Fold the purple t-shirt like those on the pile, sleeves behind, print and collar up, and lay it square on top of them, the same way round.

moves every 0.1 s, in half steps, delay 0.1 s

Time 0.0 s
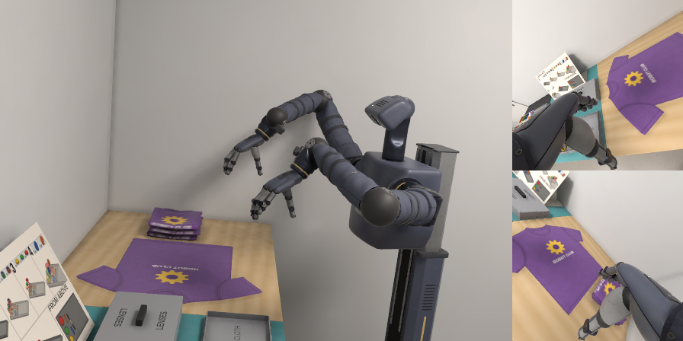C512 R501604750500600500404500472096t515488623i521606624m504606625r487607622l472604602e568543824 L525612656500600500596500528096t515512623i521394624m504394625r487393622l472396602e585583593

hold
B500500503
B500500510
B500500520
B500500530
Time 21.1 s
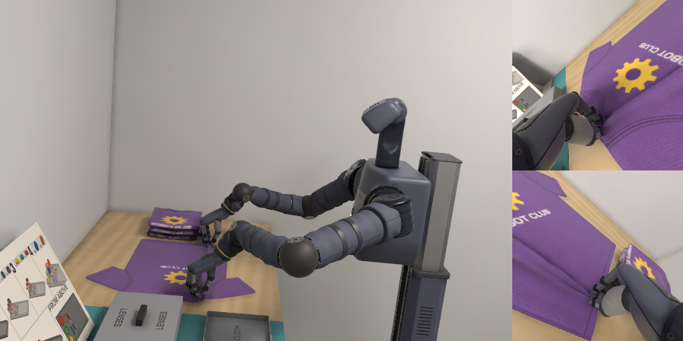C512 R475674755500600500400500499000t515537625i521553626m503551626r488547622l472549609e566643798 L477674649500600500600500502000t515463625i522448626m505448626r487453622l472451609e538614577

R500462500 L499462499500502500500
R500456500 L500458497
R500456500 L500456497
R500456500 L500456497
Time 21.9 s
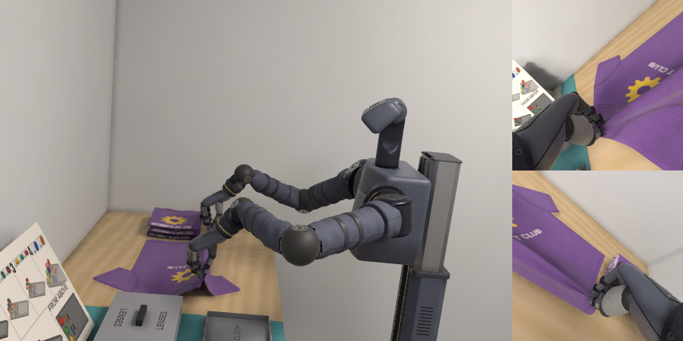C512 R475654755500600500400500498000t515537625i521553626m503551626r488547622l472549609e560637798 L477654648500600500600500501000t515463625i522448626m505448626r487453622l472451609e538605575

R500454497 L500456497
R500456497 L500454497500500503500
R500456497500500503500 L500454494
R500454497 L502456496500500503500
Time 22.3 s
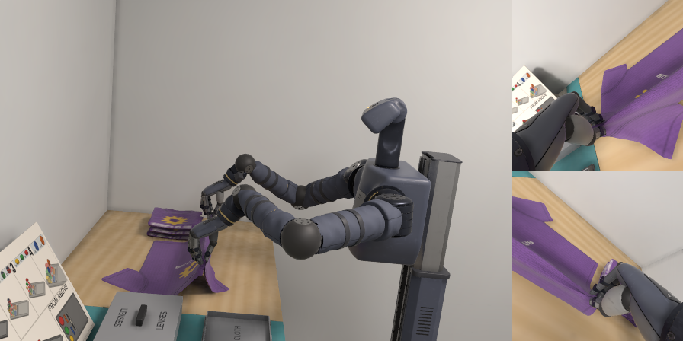C512 R475645754499600500400499498000t515537625i521553626m503551626r488547622l472549609e557634798 L476645648499600500600501501000t515463625i522448626m505448626r487453622l472451609e538601575

R500454497500500503500 L500454497
R500458497500500503500 L500458497500500503500
R502462496500500503500 L500462497500500503500
R502468496500500503500e492492500 L502468496e503480497
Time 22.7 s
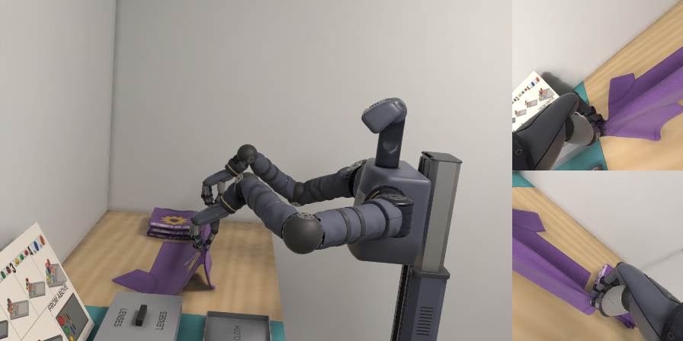C512 R475637754497600500400497498000t515537625i521553626m503551626r488547622l472549609e554631797 L476637647497600500600503501000t515463625i522448626m505448626r487453622l472451609e538598574

R501476499e493490501 L500474497500500503500
R500482500 L501482499
R500490500 L500490500
R500496500500500503500
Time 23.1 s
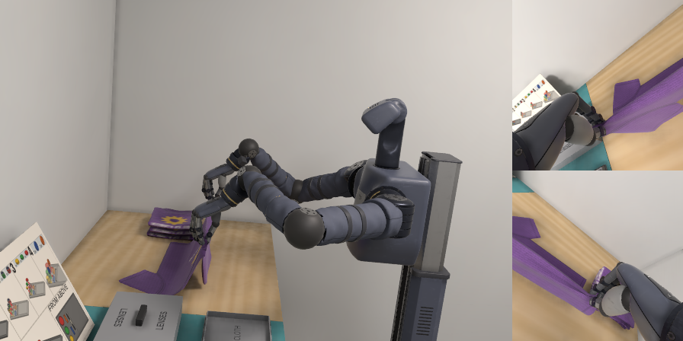C512 R475632753496600500400496498000t515537625i521553626m503551626r488547622l472549609e552629797 L477632647495600500600505501000t515463625i522448626m505448626r487453622l472451609e539595574

R500498500
R500500500500500500500
hold
hold
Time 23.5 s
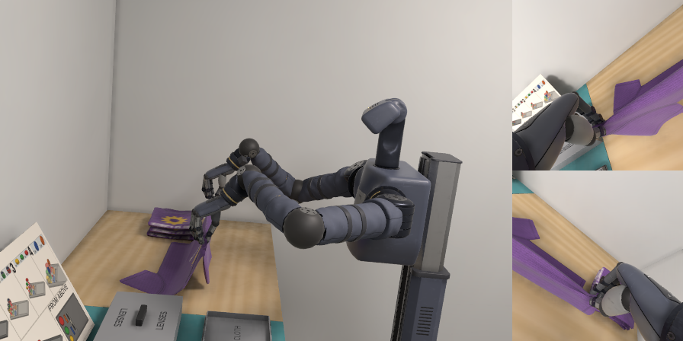C512 R475632753495600500400495498000t515537625i521553626m503551626r488547622l472549609e552629797 L476631647495600500600505501000t515463625i522448626m505448626r487453622l472451609e538595574

hold
hold
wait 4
R501496501 L501496499
R503494500 L501494499
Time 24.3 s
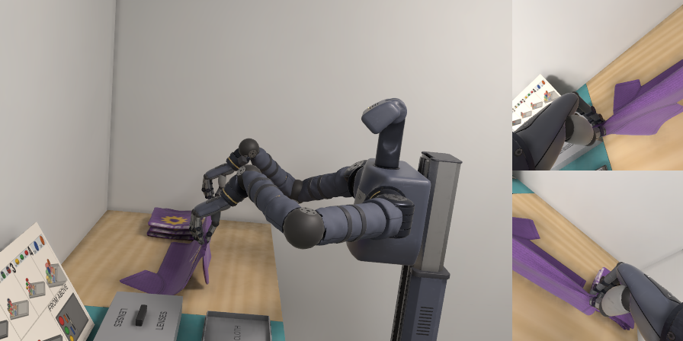C512 R475632753495600500400495498000t515537625i521553626m503551626r488547622l472549609e552629797 L476632647495600500600505501000t515463625i522448626m505448626r487453622l472451609e538595574

R503488500 L503488500
R503484500 L504484499
R504478499 L504476499500500503500
R506472497500500503500 L506472497
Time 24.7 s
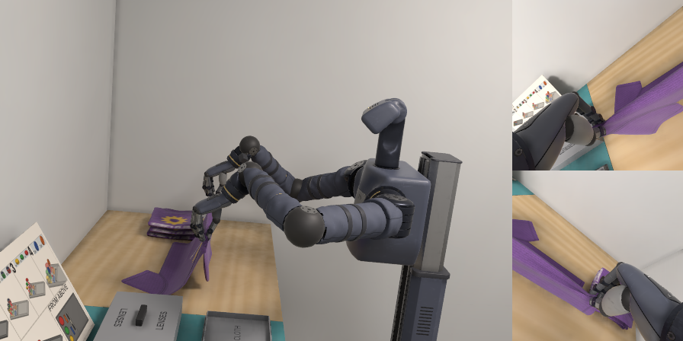C512 R475629753495600500400495498000t515537625i521553626m503551626r488547622l472549609e552628797 L477629646495600500600505501000t515463625i522448626m505448626r487453622l472451609e539594574

R509466497 L509466497
R510462499 L511462497499498501500
R513456499500500503500 L514458498500498503500
R517454498 L517454498500500503500
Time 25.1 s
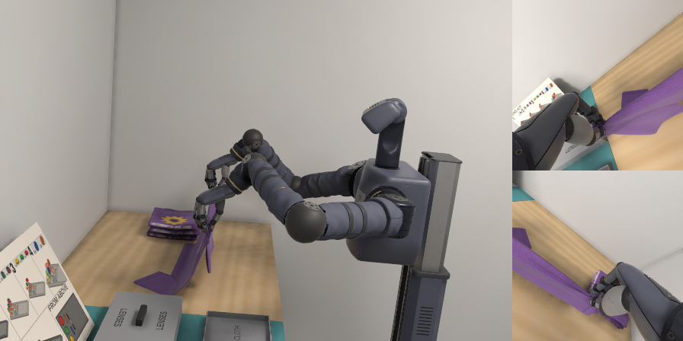C512 R477621753494600500400494498000t515537625i521553626m503551626r488547622l472549609e550625797 L479621646493600500600507502000t515463625i522448626m505448626r487453622l472451609e539591574

R520448498500500503500 L520448498500500503500
R523446498500500503500e494464508 L523444498500500503500e507470496
R526446498500500503500e504450521 L526446495500500503500e510468496
R528446498500500503500e511442529 L528446498498500504500
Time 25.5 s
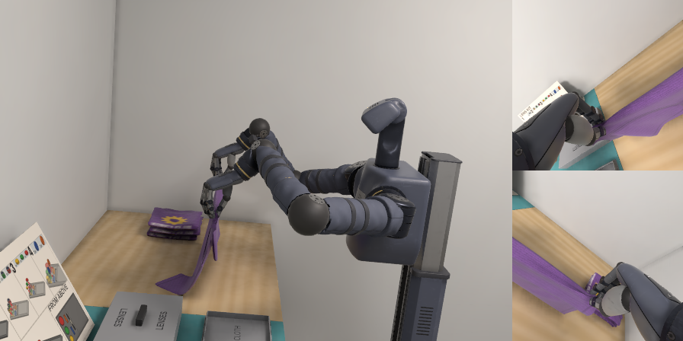C512 R482609752491600500400491498000t515537625i521553626m503551626r488547622l472549609e548617799 L484609645491600500600509502000t515463625i522448626m505448626r487453622l472451609e541585572

R533446499498500504500e514442526 L531446498498500504500
R535446499498500504500e515450524 L534446498500500503500
R540450498498500504500e517448520 L540450498500500503500
R542450498500500503500e519446520 L542450498498500504500
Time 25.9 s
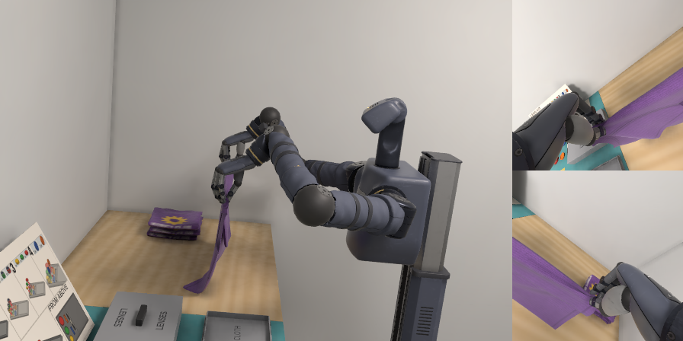C512 R489598752488599500401488498000t515537625i521553626m503551626r488547622l472549609e552605804 L491598645488599500599512502000t515463625i522448626m505448626r487453622l472451609e543579572

R545452498500500503500e522452523 L545454498500500506500
R550458500500500503500e524460522 L548458498
R550464500500500503500e526464519 L551464498e509484497
R548470498500500503500e531462521 L548468498500500503500e514476495
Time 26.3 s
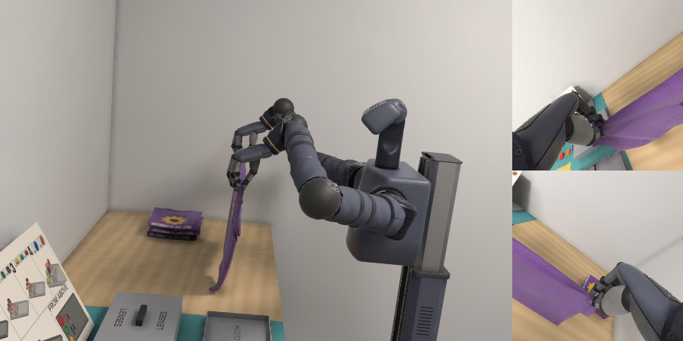C512 R499588751485599500401485498000t515537625i521553626m503551626r488547622l472549609e557595808 L501588644485599500599515502000t515463625i522448626m505448626r487453622l472451609e545574571

R550478500e531472518 L548480498e523472492
R547478500499500501500e524478513 L547478500e527464491
R542484501e525482512 L542482501e521470493
R538488502e527480513 L538488499500500500500e521476493
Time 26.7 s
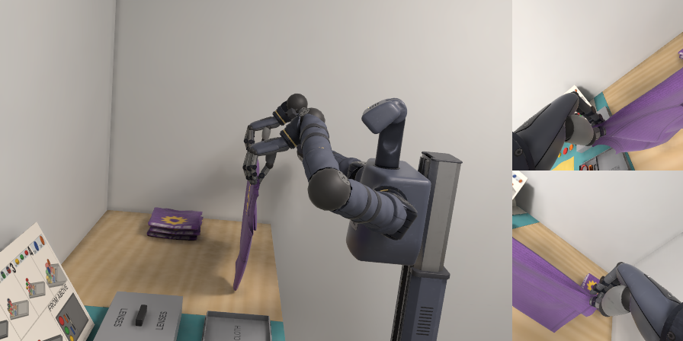C512 R509584751483599500401483499000t515537625i521553626m503551626r488547622l472549609e563590812 L511584644483599500599517502000t515463625i522448626m505448626r487453622l472451609e550568569

R533490499500500500500e521484510 L533492499e524476493
R530492499 L530492499e520480495
R524494499 L524494499
R520496500 L520496500
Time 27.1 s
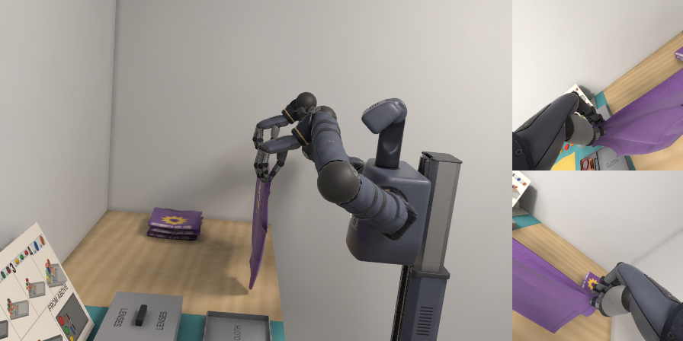C512 R515583751483599500401483499000t515537625i521553626m503551626r488547622l472549609e566588813 L517582644483599500599517502000t515463625i522448626m505448626r487453622l472451609e554565568

R513498502 L513498502
R507498502 L507498502
hold
L501500499
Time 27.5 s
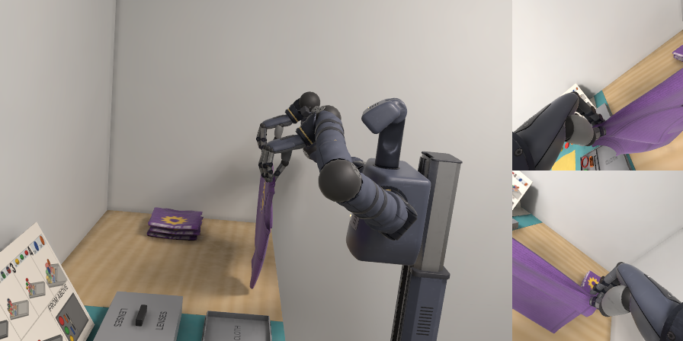C512 R517582751483599500401483499000t515537625i521553626m503551626r488547622l472549609e567588813 L519582644483599500599517502000t515463625i522448626m505448626r487453622l472451609e555564568

hold
hold
hold
hold
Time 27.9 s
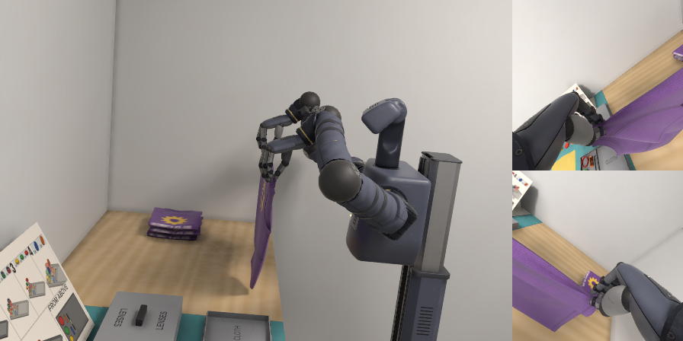C512 R517582751484599500401484499000t515537625i521553626m503551626r488547622l472549609e567587813 L519582644483599500599517502000t515463625i522448626m505448626r487453622l472451609e555564568

hold
hold
hold
hold
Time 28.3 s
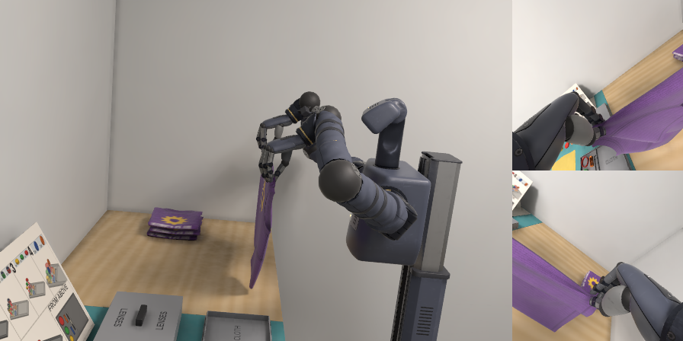C512 R517582751484599500401484499000t515537625i521553626m503551626r488547622l472549609e567587813 L519582644483599500599517502000t515463625i522448626m505448626r487453622l472451609e555564568

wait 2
R499502499501500501500 L499502499499500501500
R496506498 L496504498
R492510500 L492510500
R487514501 L486514500501502501500
R480518500499498501500 L477518499
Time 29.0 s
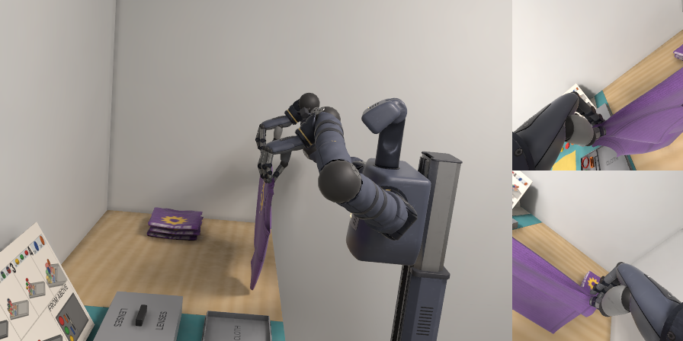C512 R516583751483599500401483499000t515538625i521553626m503551626r488547622l472549609e567588814 L518583644483598499598517502000t515463625i522448626m505448626r487453622l472451609e554565568

R473520498 L472522499
R465522501 L465522498
R459522500 L459522498
R456520498501500499500 L456520498
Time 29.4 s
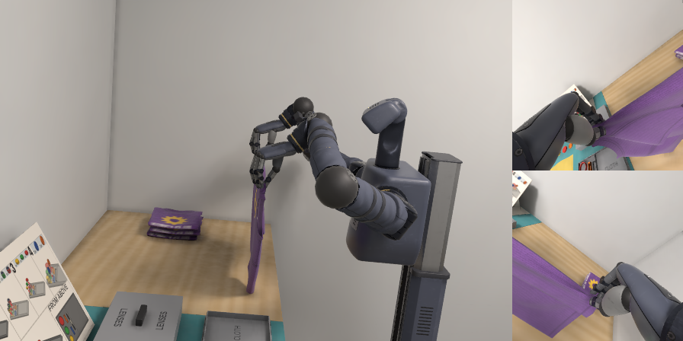C512 R511588751482598499402482498000t515538625i521553626m503551626r488547622l472549609e567591814 L512588644482598500598518501000t515463625i522448626m505448626r487453622l472451609e553568567

R456518498 L456520498500500497500
R455520499 L456520498
R458522499500500500500 L458520499
R460524499 L460524499e491512503
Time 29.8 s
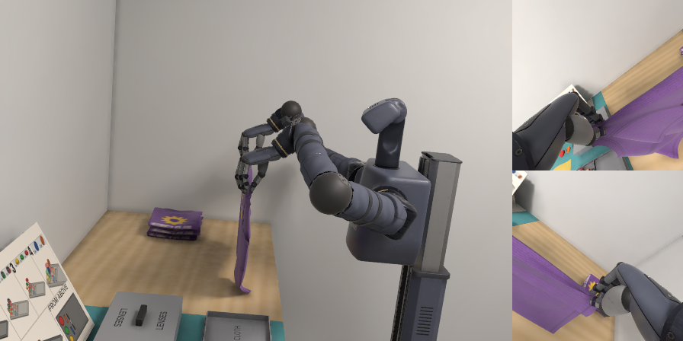C512 R501592751483599500401483498000t515538625i521553626m503551626r488547622l472549609e563593812 L503592644484599500599516501000t515463625i522448626m505448626r487453622l472451609e550572568

R462524501499502499500 L462526501500500500500e494508500
R463526499 L463526499
R463528499501500499500 L465526498
R463530499 L465528498501500499500
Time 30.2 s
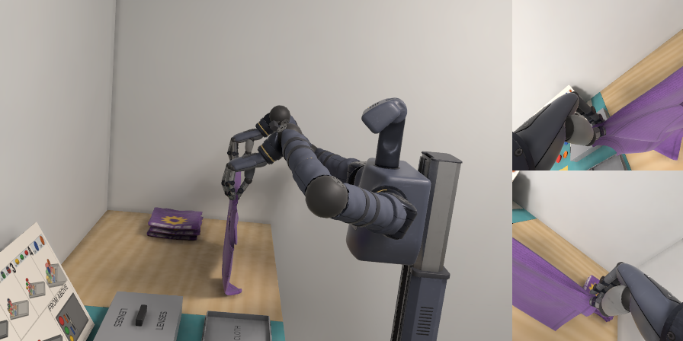C512 R493597750485599499401485498000t515537625i521553626m503551626r488547622l472549609e560595810 L494598644484599499599516501000t515463625i522448626m505448626r487453622l472451609e548574569

R463530499 L463532499
R465530498 L463532499
R466532499500500500500 L465532498500500500500
R467534501 L468532498
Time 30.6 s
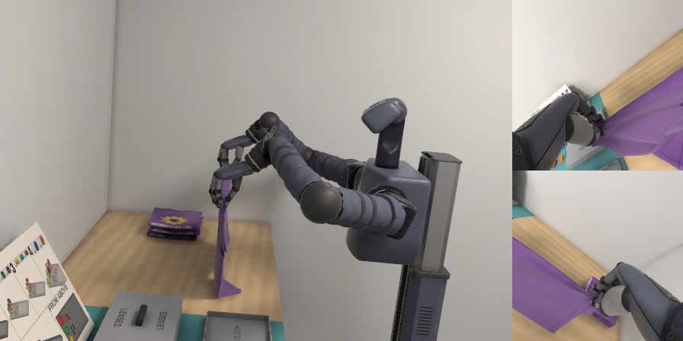C512 R485604750485599500401485498000t515537625i521553626m503551626r488547622l472549609e558598809 L486604644485599500599515501000t515463625i522448626m505448626r487453622l472451609e546578569

R466534499499500499500 L468534498
R468534498 L468536498499500499500
R469536499 L467536501
R470538501 L469536499
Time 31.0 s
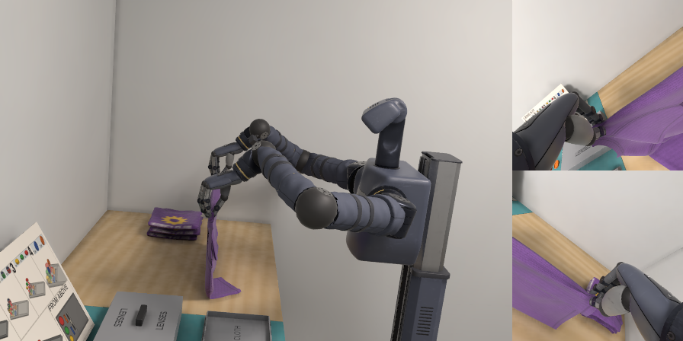C512 R477612750486599499401486498000t515537625i521553626m503551626r488547622l472549609e555601807 L479612643486599500599514501000t515463625i522448626m505448626r487453622l472451609e543582571

R470538501500500500500 L470536498
R473534498 L475536499
R477532499501500499500e493506496 L477532499501500499500e494508503
R480526500 L483526500
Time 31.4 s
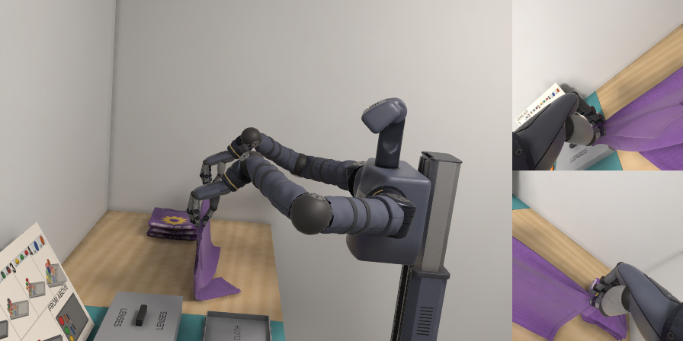C512 R471620750487599500401487498000t515537625i521553626m503551626r488547622l472549609e553605806 L473620643487599499599513501000t515463625i522448626m505448626r487453622l472451609e541586572

R486520500 L486520500
R492514500 L492514500
R496508501 L496508498
L499502499
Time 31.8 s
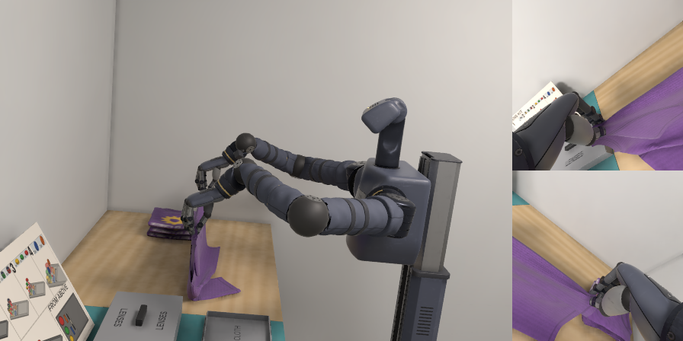C512 R468625750487599500401487497000t515537625i521553626m503551626r488547622l472549609e552606805 L469624643487599500599513501000t515463625i522448626m505448626r487453622l472451609e540587573

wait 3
L500500500
hold
R501498501
hold
hold
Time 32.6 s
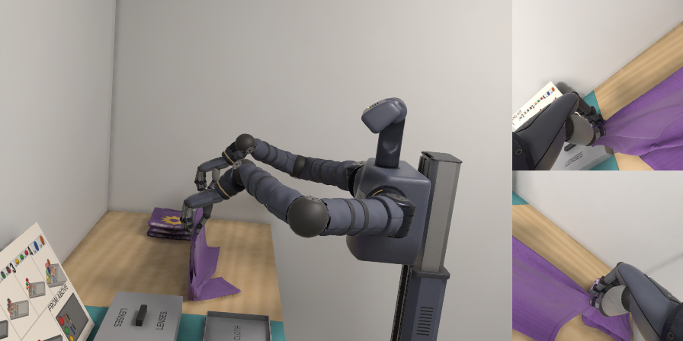C512 R468625750487599500401487498000t515537625i521553626m503551626r488547622l472549609e553606805 L469625643487599500599513501000t515463625i522448626m505448626r487453622l472451609e540588573

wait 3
R497502500 L499502499
R494504500 L496504498
R492510500 L490510498
R486516500 L486516500
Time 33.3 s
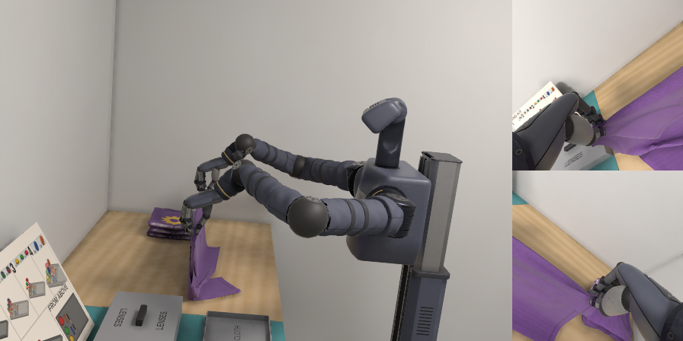C512 R467625750487599500401487498000t515537625i521553626m503551626r488547622l472549609e552606805 L469625643487599500599513501000t515463625i522448626m505448626r487453622l472451609e540588573

R480522500499502499500 L482520501
R475526499 L476524501499500499500
R472530499 L472530499
R469534499501500499500 L468534498
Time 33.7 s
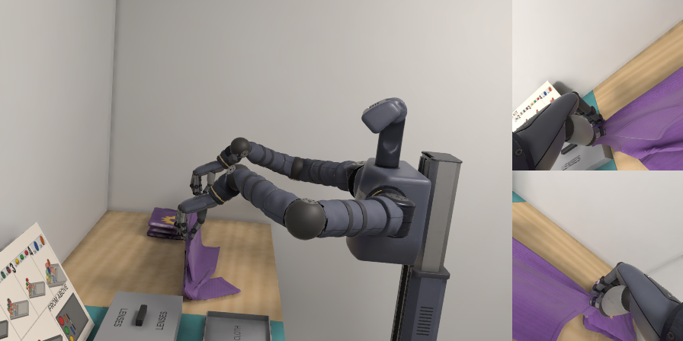C512 R463630750488599500401488498000t515537625i521553626m503551626r488547622l472549609e550608803 L465630643488599499599512501000t515463625i522448626m505448626r487453622l472451609e538590575

R466534499 L468534498
R466532499 L466534499501500499500
R466534499499500499500 L466534499
R466534499 L466534499
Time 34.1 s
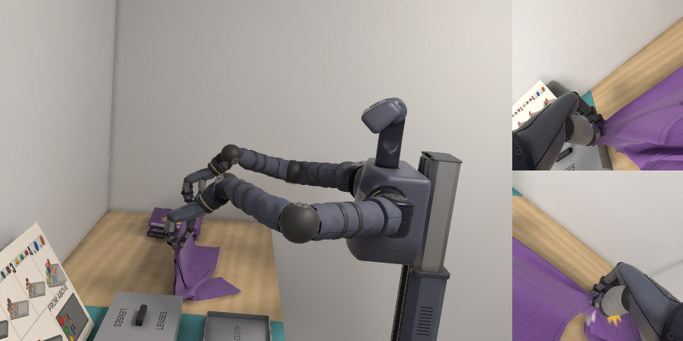C512 R456637750489599500401489498000t515537625i521553626m503551626r488547622l472549609e547611799 L458637643489599500599511501000t515463625i522448626m505448626r487453622l472451609e535594578

R466534499 L466534499e487510518
R466532499 L468534498500498500500
R466532499500500500500 L466530499
R466534499 L466534499499500499500
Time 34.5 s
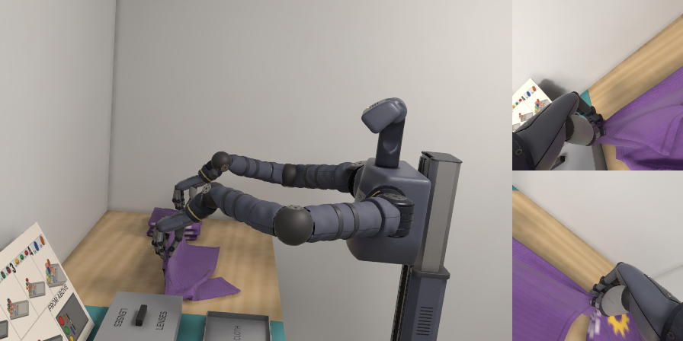C512 R448644750490599499401490498000t515537625i521553626m503551626r488547622l472549609e543614795 L450644643490599500599510502000t515463625i522448626m505448626r487453622l472451609e533596582

R466534499501502499500 L466534499
R466532499 L465532498500500500500
R466532499500500500500e484504477 L466532496
R466532499 L468532498500500500500
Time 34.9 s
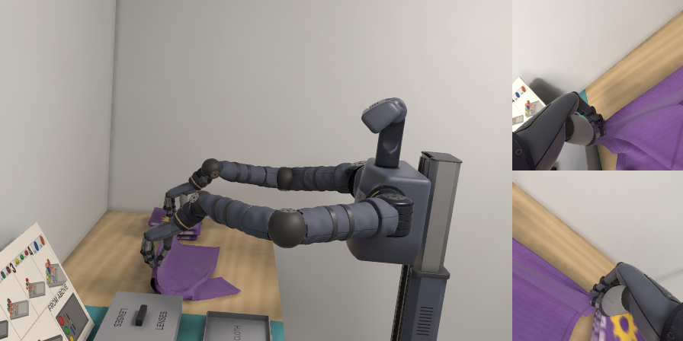C512 R441652750491600500400491499000t515537625i521553626m503551626r488547622l472549609e539616789 L443652643491600499600509502000t515463625i522448626m505448626r487453622l472451609e530600587

R465530501500500500500 L466532499
R465532501 L465532501501500499500
R466534499 L465532498
R465532498500500500500 L466532499
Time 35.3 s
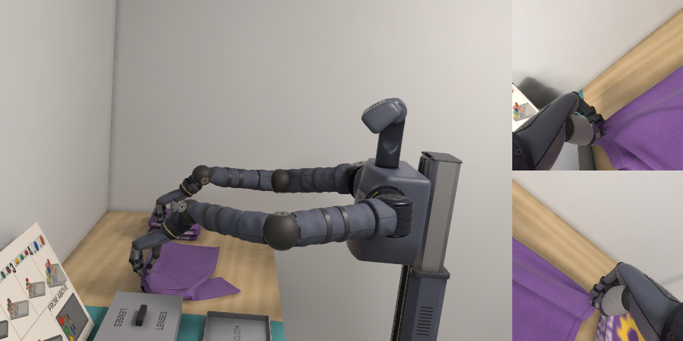C512 R432660750492600500400492498000t515537625i521553626m503551626r488547622l472549609e534618781 L434660643492600500600508502000t515463625i522448626m505448626r487453622l472451609e526605595

R465530498 L466530499
R463530499500500500500 L466532499500500500500
R467528501 L468530498
R472524499501502499500 L469524499
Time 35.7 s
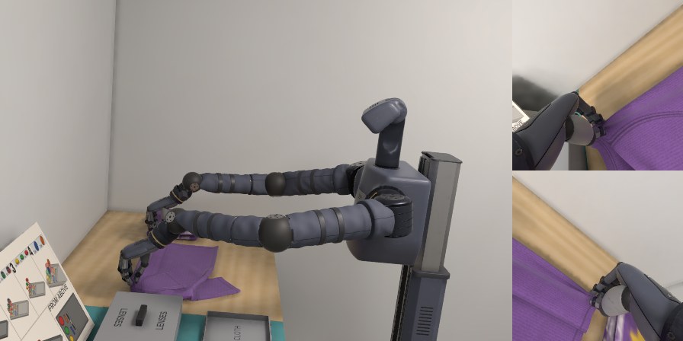C512 R425666749492600499400492498000t515537625i521553626m503551626r488547622l472549609e530619774 L428666643493600500600507502000t515463625i522448626m505448626r487453622l472451609e524608601

R477520499 L477520499
R482516498500500500500 L483514500499500499500
R489510500 L487510498
R493504501 L492506500
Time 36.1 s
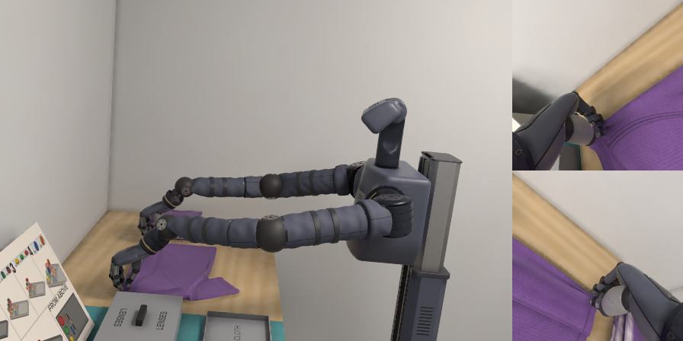C512 R420671749494600499400494499000t515538625i521553626m503551626r488547622l472549609e526618764 L422670642493600500600507501000t515463625i522448626m505448626r487453622l472451609e522611609

hold
R499500499
hold
hold
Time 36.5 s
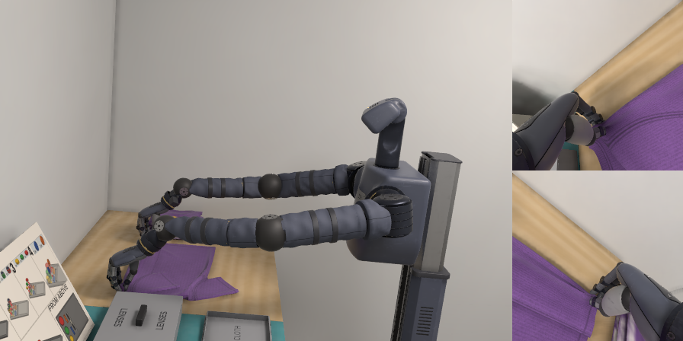C512 R419671749493600499400493499000t515538625i521553626m503551626r488547622l472549609e525618762 L421671642493600500600507501000t515463625i522448626m505448626r487453622l472451609e522612611

hold
R499500501t504534483i498478490 L497500500500498503500t504465483i497520491r500500499
R497500500500500503500t503524489i499486494m501497496r499505500l499505501 Lt503475489i498512495m499505496r499495500l499495501
R496498498t501503497i500503498m501509499r500512500l498512501 L496500501500500503500t501496497i499494500m499492499r500488500l499488501
R496500501500500503500t500488500i500514500m501512500r499520500l499519500 L494498500t500511499i499485499m499484499r500477502l500481500
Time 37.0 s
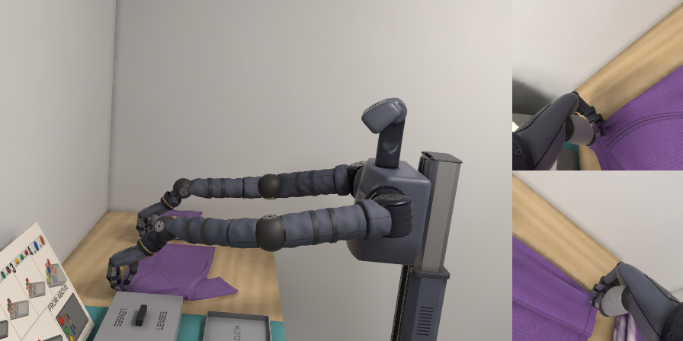C512 R419671749492600499400492499000t515538625i521553626m503552626r487548622l472549609e525618762 L421671642492600500600508502000t515463625i522448626m505448626r487452622l472450609e522612611

R496498501500500503500t500486500i499516500m501515500r500514500l500515500 L494500500500500503500t500514500i499484500m500485500r500484500
R496500501500500503500t500484501i499515499m500512500r501508499l501508499 L496500498501500504500t500516501i500485499m500489500r500490499l501492499
R496500498500500503500t500493500i499506499m500506500r501505500l501506499 L497500500t500507500i500494499m500496500r500497499l501495500
R496500498500500503500t500499500i500501499 L496498501500500503500t500501500i500499499
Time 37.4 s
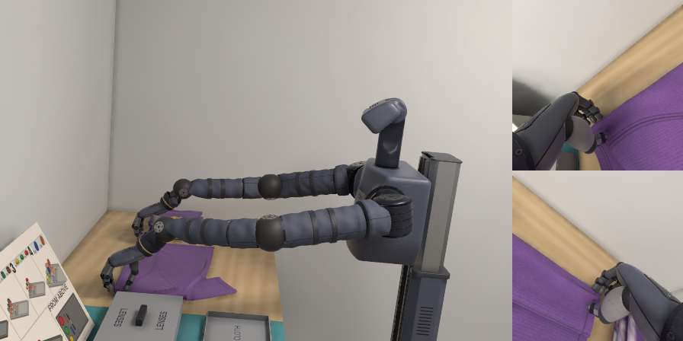C512 R418671750490600499400490499030t515524624i521570625m504569625r488565621l472567610e525618761 L419671642490599500599510502030t515476624i521430626m504431625r487432622l472432609e522612612

R496500498501500504500i500498500 L494500503500500503500
R496500501 L494500500500500503500
L499500499500500503500
hold
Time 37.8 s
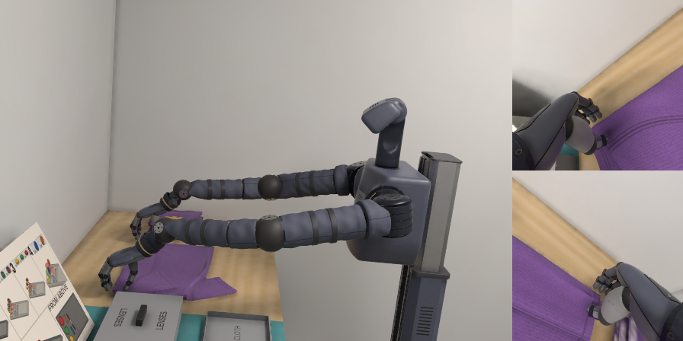C512 R417672750488599500401488499029t515524624i521569625m504569625r488569622l472571609e525618761 L418671643488599500599512502030t515476624i521431625m504430625r487431622l473429610e522613612

hold
hold
hold
hold
R500494500499500501500 L499494501
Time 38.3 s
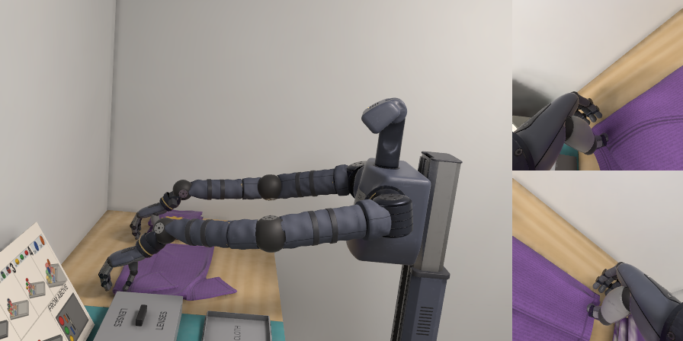C512 R417671749488599500401488499029t515525624i521569625m504569625r488569622l472571609e525618761 L418671643487599500599513502030t515475624i521431625m504430625r487431622l473429610e522613612

R499488499500500503500 L497488500
R497480500500500503500 L497478500500500503500e499484493
R497472500500498506500 L499472499500500506500e500480483
R500460500 L500462500
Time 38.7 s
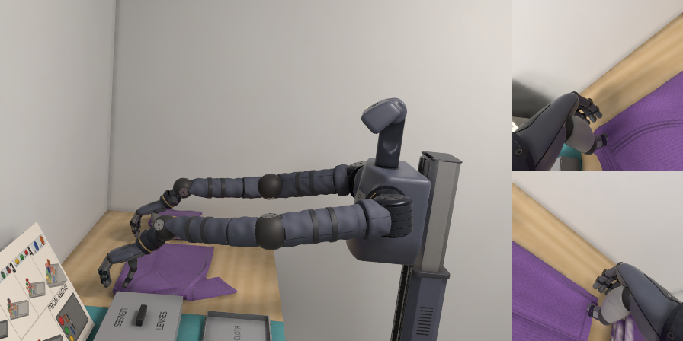C512 R416668749486599500401486498029t515525624i521569625m504569625r488569622l472571609e525618762 L418668643486599500599514502030t515475624i521431625m504430625r487431622l473429610e522611612

R503452500500500503500 L503452503
R511440500500500500500 L511440503
R524436502499500496500 L523434503500500497500
R535436499500500494500e513474548 L535436505500500494500
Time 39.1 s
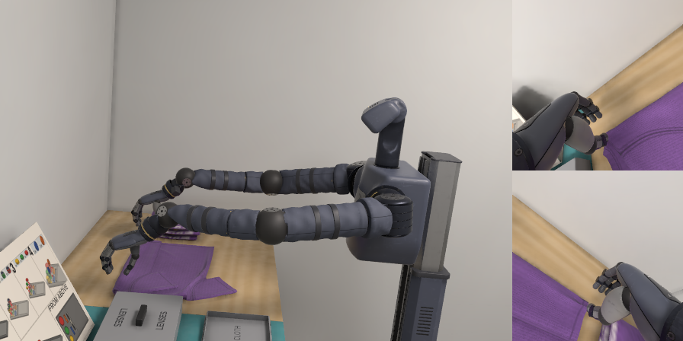C512 R418657749485599500401485498029t515525624i521569625m504569625r488569622l472571609e527615767 L419657643485599500599515502030t515475624i521431625m504430625r487431622l473429610e522606607

R542446501500500492500 L542446507500500492500e508462465
R547462503500500492500 L546462508500500492500
R548474501499500493500 L548474510500500492500
R552482503499500493500 L551480510500500492500
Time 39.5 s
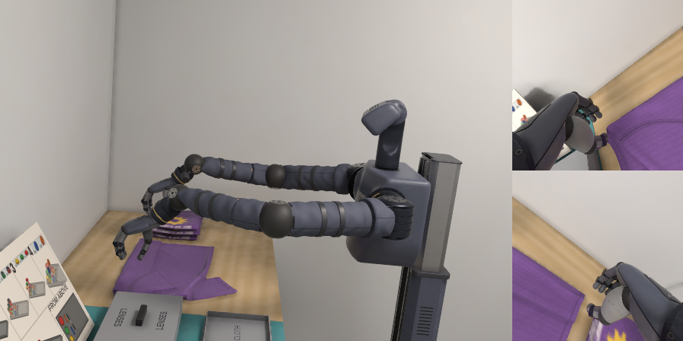C512 R427647749490599500401490498029t515525624i521569625m504569625r488569622l472571609e530612777 L429647644490599500599510502030t515475624i521431625m504430625r487431622l473429610e524599599

R557486501500500492500 L556484510500500492500
R562488501500500492500 L563486511502500493500
R565488502499498493500 L565488513502502493500
R564492503499498493500e532492542 L563492511499502493500
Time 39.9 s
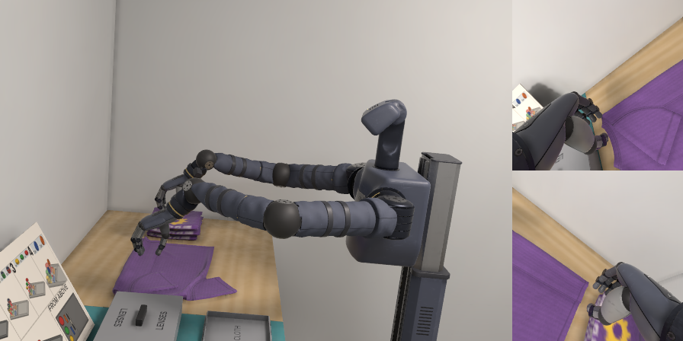C512 R440644750495600500400495498029t515525624i521569625m504569625r488569622l472571609e536612787 L441644647495600500600505502030t515475624i521431625m504430625r487431622l473429610e527596592

R559494501500500494500 L559496513499500493500
R551498501500500494500 L549498511500500494500
R540500501500500494500 L539500507500500494500
R525500501 L527500505
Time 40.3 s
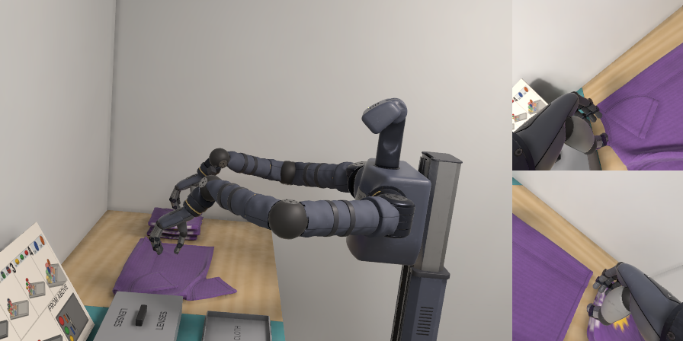C512 R452643750498600500400498498029t515525624i521569625m504569625r488569622l472571609e542611795 L453643649498600500600502502030t515475624i521431625m504430625r487431622l473429610e530594587

R516500499500500497500 L517500503
hold
R503498500 L501500501501500499500
R500500500
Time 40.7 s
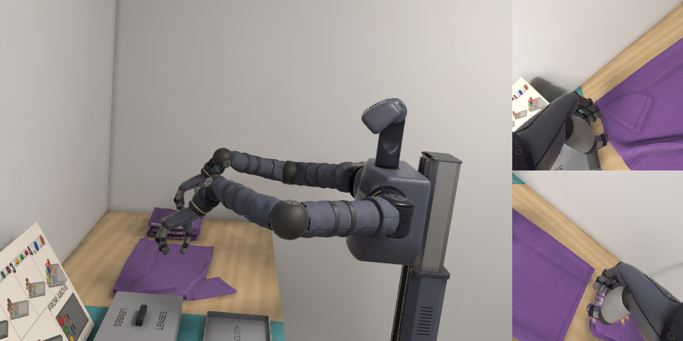C512 R455643750500600500400500498029t515525624i521569625m504569625r488569622l472571609e544611797 L456643649500600500600500502030t515475624i521431625m504430625r487431622l473429610e531594585

hold
R500500500
hold
R503500500t500499500i500502500m500501500r500502500l501502500 L504500502t500502500i500498500m500499500r500498500l500498500
R506500500 L510500504
R511500500 L520500509
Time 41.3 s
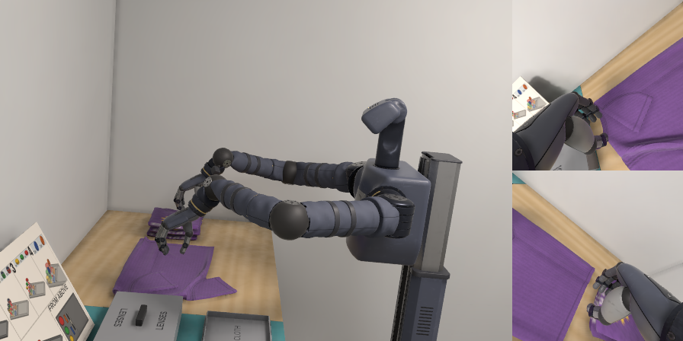C512 R455643750500600500400500498029t515525624i521569625m504569625r488569622l472572609e544611797 L457643650500600500600500502030t515476624i521430625m504430625r487431622l473429610e531594585

R518502502t500499500 L532502516m500499500
R524506502 L545504524
R530510502 L555510528e501496499
R532514502 L559516530
